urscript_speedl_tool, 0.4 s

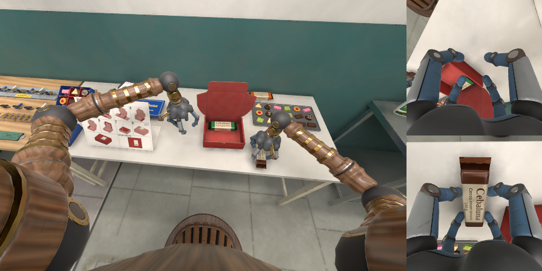R 339 795 436, 0 100 0, -63 0 78, 76, tips 0 -48 179, 50 1 178, 1 48 178, -49 -1 178. L -101 677 544, 14 99 -1, -99 14 5, 70, tips 0 45 179, 45 0 179, 0 -44 179, -44 0 179. Base. Head 5 55. Camera 1682, 0 82 57, 100 0 0

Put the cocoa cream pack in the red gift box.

speedl(in_tool([-0.001, -0.001, -0.030, 0.00, 0.00, 0.00]), a=5) # right
rq_move(175) # right
set_thumb([0.000, 0.000, 0.000]) # right
set_index([0.000, -0.003, 0.000]) # right
set_middle([0.000, 0.000, 0.000]) # right
set_ring([-0.002, 0.003, 0.000]) # right
speedl(in_tool([0.000, 0.000, 0.000, 0.00, 0.00, 0.00]), a=5) # left
rq_move(164) # left
set_thumb([0.000, 0.000, 0.000]) # left
set_index([0.000, 0.000, 0.000]) # left
set_middle([0.000, 0.000, 0.000]) # left
set_ring([0.000, 0.000, 0.000]) # left
set_base([0.000, 0.000, 0.000])
set_head([0.00, 0.00])
